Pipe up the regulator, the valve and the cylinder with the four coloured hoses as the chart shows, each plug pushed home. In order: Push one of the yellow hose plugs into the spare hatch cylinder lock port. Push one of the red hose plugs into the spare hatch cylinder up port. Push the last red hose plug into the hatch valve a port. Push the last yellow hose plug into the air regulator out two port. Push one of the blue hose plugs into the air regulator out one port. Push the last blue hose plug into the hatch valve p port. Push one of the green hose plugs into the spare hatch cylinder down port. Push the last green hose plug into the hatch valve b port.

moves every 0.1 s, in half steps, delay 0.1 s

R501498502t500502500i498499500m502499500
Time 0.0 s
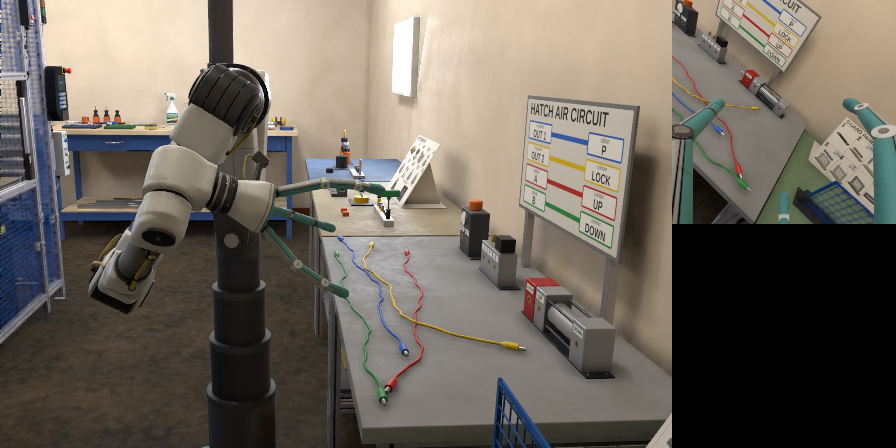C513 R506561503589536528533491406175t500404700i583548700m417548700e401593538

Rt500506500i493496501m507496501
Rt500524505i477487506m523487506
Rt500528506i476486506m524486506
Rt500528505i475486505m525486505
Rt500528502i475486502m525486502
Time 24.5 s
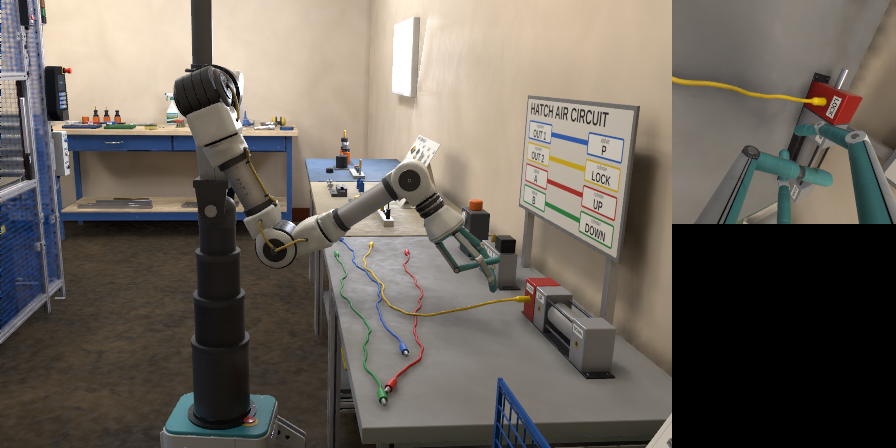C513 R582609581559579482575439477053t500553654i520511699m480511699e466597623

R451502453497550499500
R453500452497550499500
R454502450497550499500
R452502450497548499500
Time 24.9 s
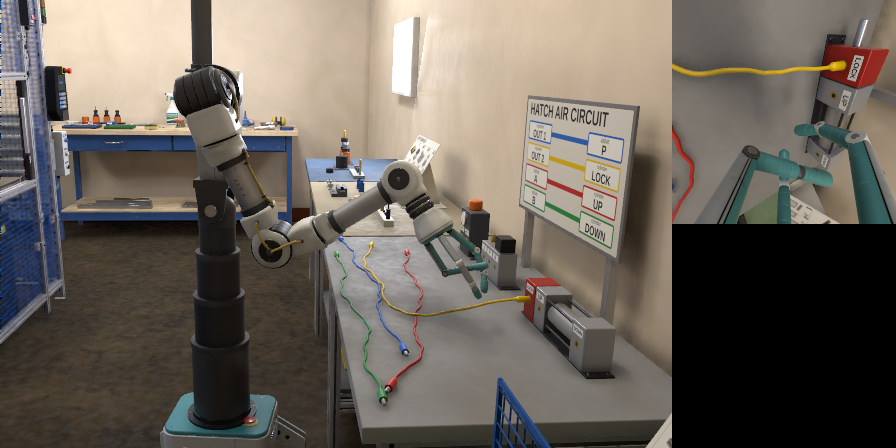C513 R573609572552578466565438457053t500553654i520511699m480511699e463598628

R452502450497548499500
R454502450497548499500
R456504449497548499500
R456502449497548499500
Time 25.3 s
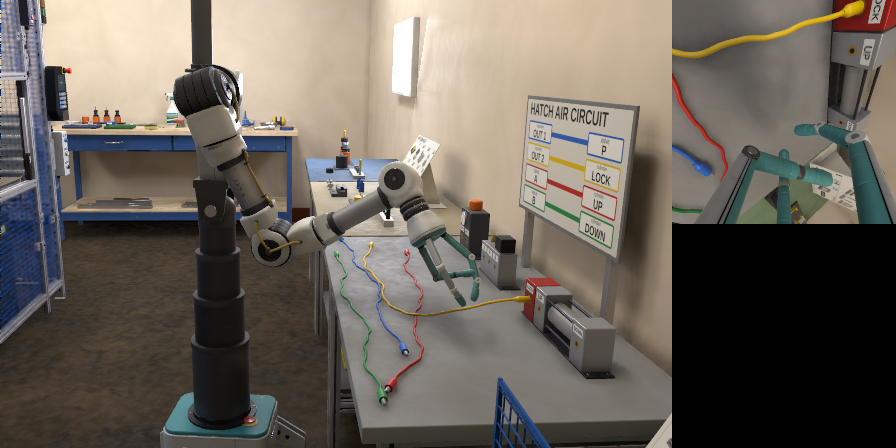C513 R565610563541578452551437441053t500553654i520511699m480511699e463597631

R456502449497548499500
R456502447497550499500
R457502446497550499500
R459502446496550499500
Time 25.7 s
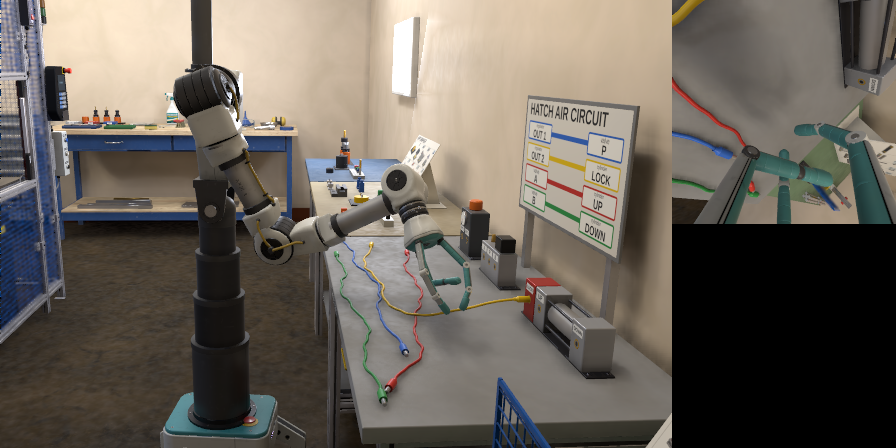C513 R557611553527577442532436430053t500553654i520511699m480511699e466596632

R459502446496548499500
R457502445496548501500
R457502445498548501500
R459502444498548501500
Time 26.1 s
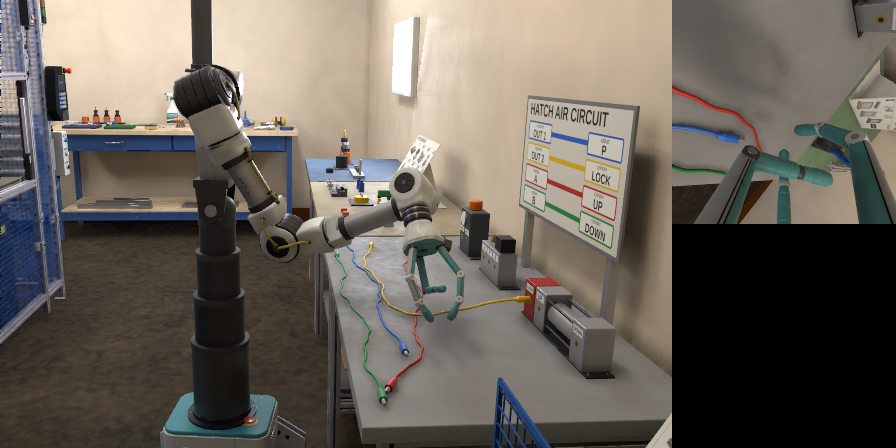C513 R549612543510576436512435425053t500553654i520511699m480511699e470594630

R459504444497548499500
R458508442496548499500
R458512442496548499500
R458514442496548501500
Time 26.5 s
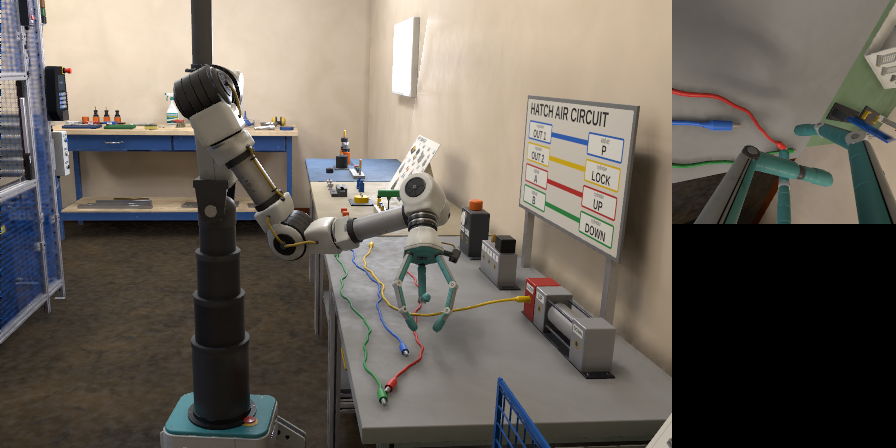C513 R541614533492575434491434425053t500553654i520511699m480511699e475591625

R455520439498546501500
R453528439498542501500
R454532443498532501500
R460532454500520500500
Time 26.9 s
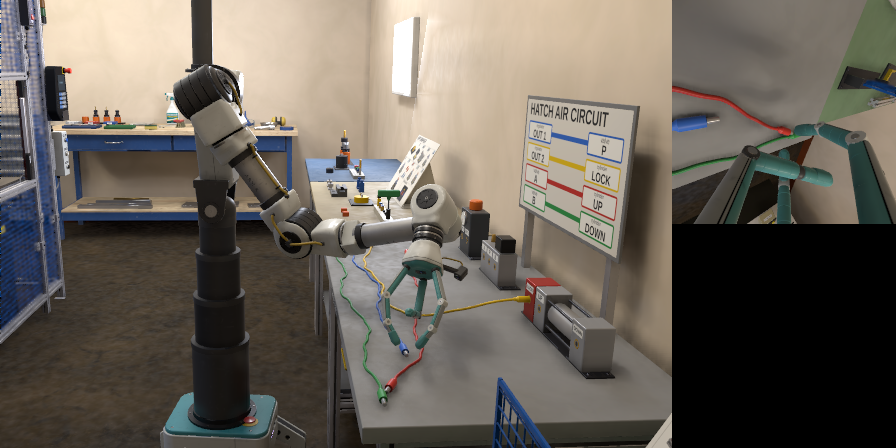C513 R533618523476574438474433431053t500553654i520511699m480511699e479588619

R472520471
hold
hold
hold
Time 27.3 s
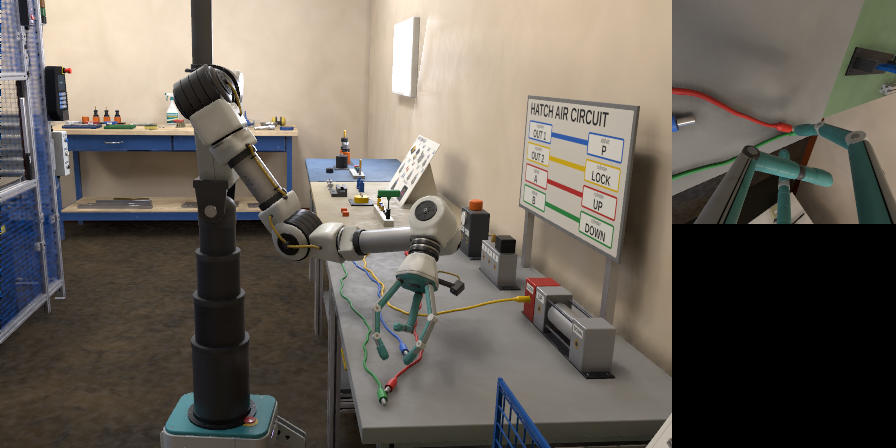C513 R529621519473574439471433431053t500553654i520511699m480511699e478589616

hold
R497520497
R497540490
R496552489
R498546492
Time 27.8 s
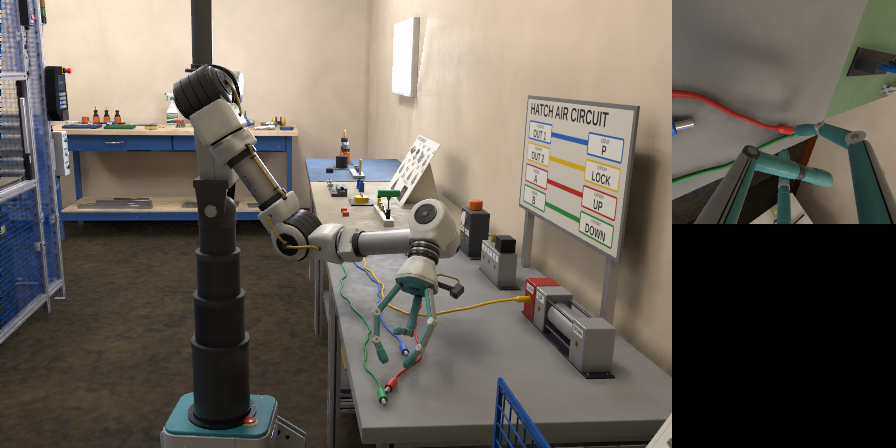C513 R529625519473574439471433431053t500553654i520511699m480511699e477589616

R497530497
hold
hold
hold
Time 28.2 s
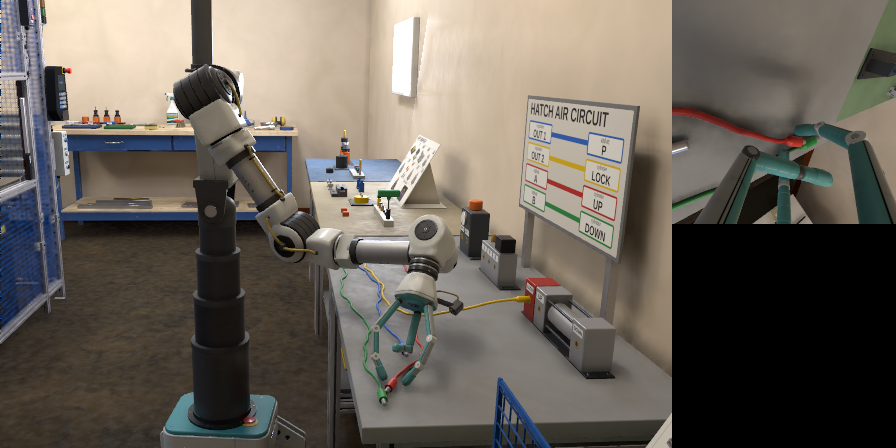C513 R529631518473574439471433432053t500553654i520511699m480511699e477590615

hold
Ri490494500m510494500
Ri486492499m513492499
Ri486492499m514492499
Ri491495499m509495499
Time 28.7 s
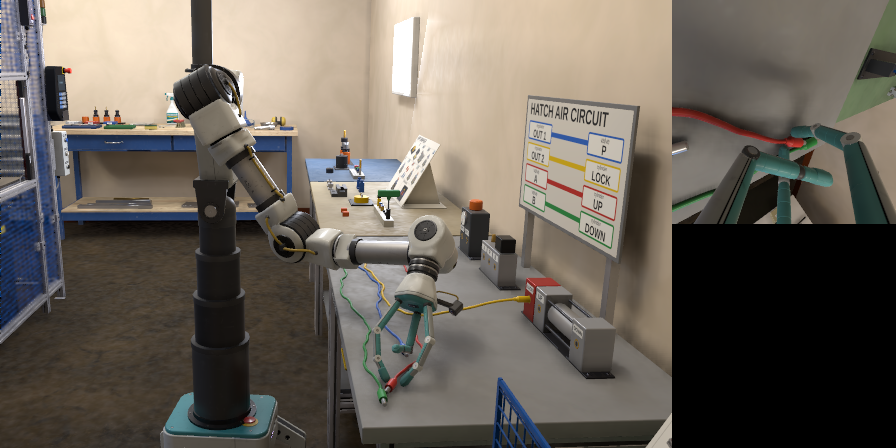C513 R529631518473574439471433431038t500553654i510505699m490505699e476590615

Ri490494498m511495498
Ri484492496m516492496
Ri481491494m519492494
Ri478491491m522492491
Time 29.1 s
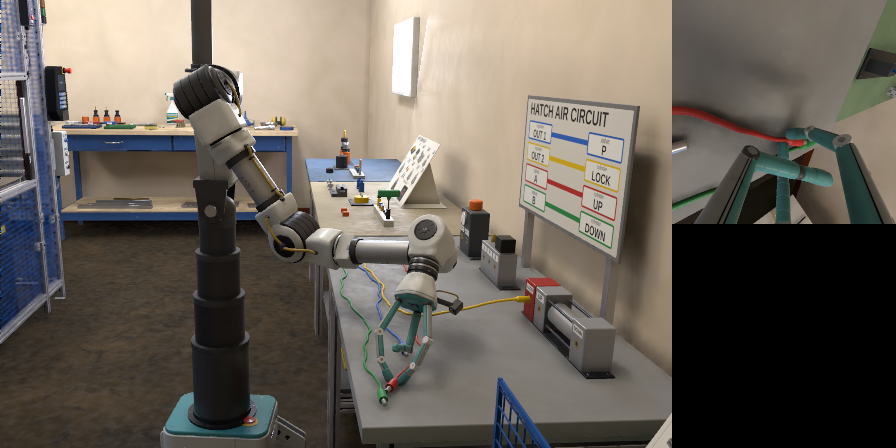C513 R529630517474574438471433432035t500553654i509503700m492503700e477590615

R499502503500500500500i476492490m525493490
Ri475494490m525494490
hold
hold
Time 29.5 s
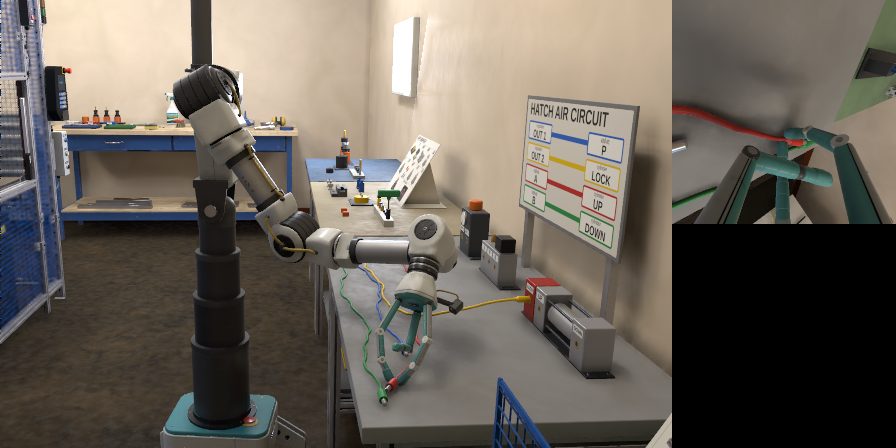C513 R529630517473574438471433432034t500553654i508502700m492502700e477590615

R505478509
R512454519500496500500
R524432534502484499500
R530428547504470499500
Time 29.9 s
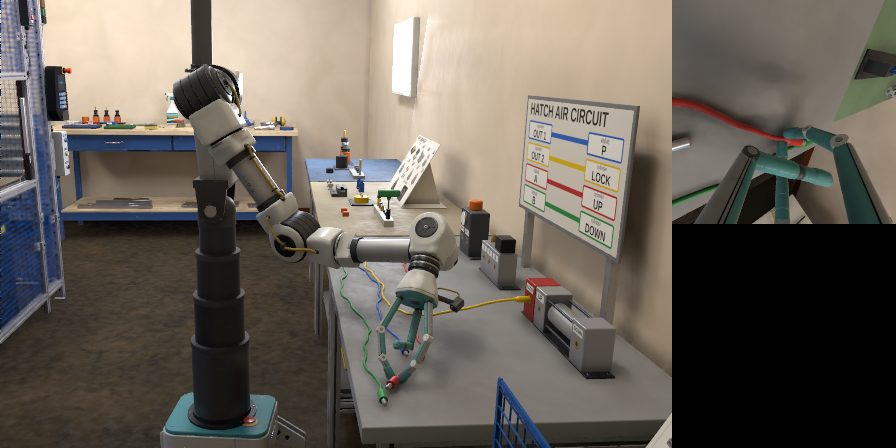C513 R531626519474574438472433431033t500553654i508501700m492501700e478589617

R532442555504458499500e482514529
R535460556506454498500e473518528
R534476554506452498500
R534486554506452500500
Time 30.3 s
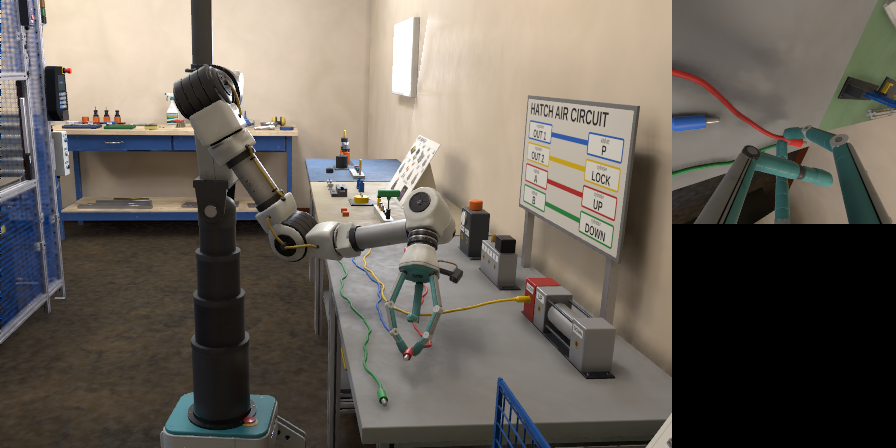C513 R537618527489576436487435425033t500553654i508501700m492501700e474592622

R534490554504452501500
R534494554504450501500
R534494554506450500500
R534496552506450500500
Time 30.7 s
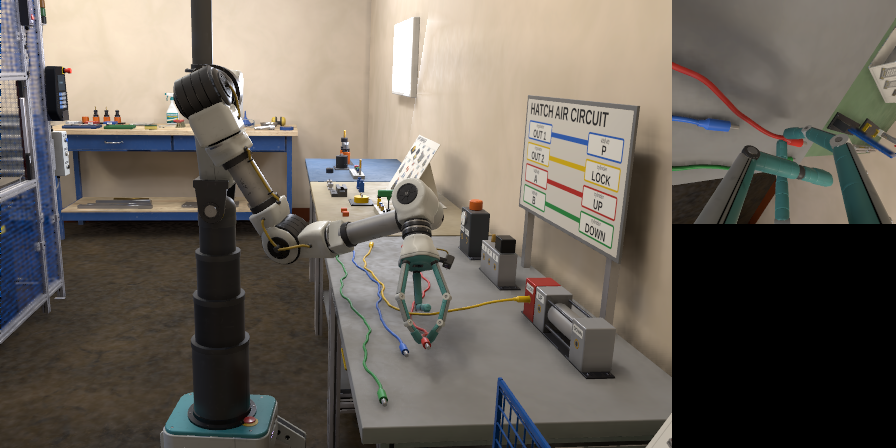C513 R545617536507578438509438422033t500553654i508501700m492501700e469595626

R535494550506452500500
R533498550507452502500
R535496550507452502500
R535496550505450503500
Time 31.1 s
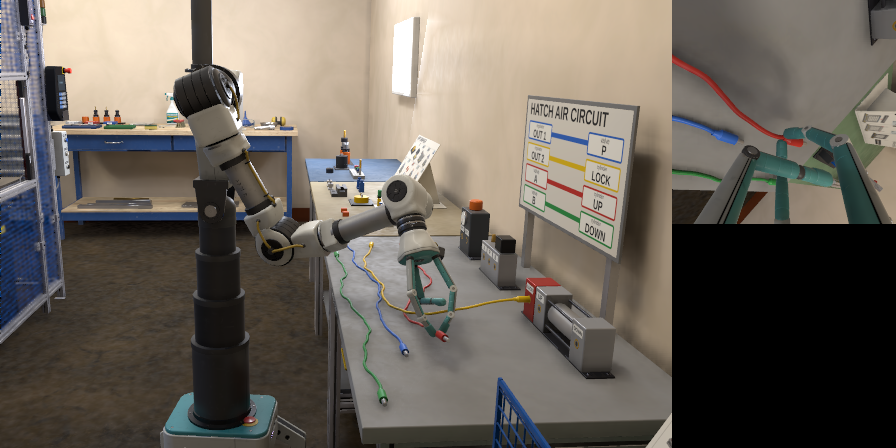C513 R552617544523580445531441426033t500553654i508501700m492501700e466596628

R537496549505450503500
R537496549505450503500
R539494548505450503500
R536494547505450503500
